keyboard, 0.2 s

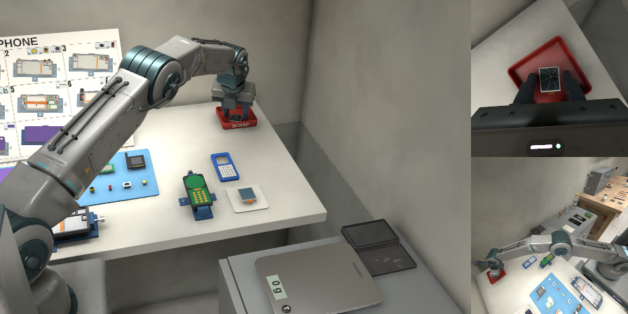R 15 704 1241, 9 92 39, 97 1 -24, 44. Base. Camera 725, 1 57 82, 100 -2 0

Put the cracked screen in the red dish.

> r18 s9
